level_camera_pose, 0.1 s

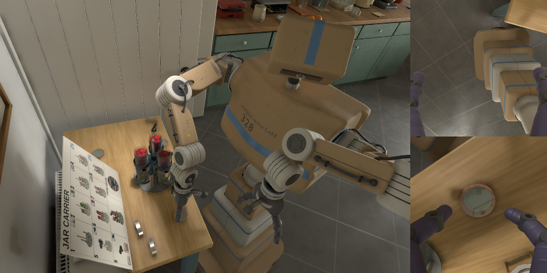R 2 898 513, 0 100 0, -17 0 -98, 63, tips 0 -40 146, 0 40 146. L 222 682 370, 0 100 0, -62 0 79, 126, tips 0 75 146, 0 -74 147. Base. Camera 955, 7 70 71, 99 -10 0
R501724378500600500483500402063t500500500i500500500 L555670342500600500438500579126t500500500i500500500 B500500500

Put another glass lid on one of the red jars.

R500726378500600500482500402064
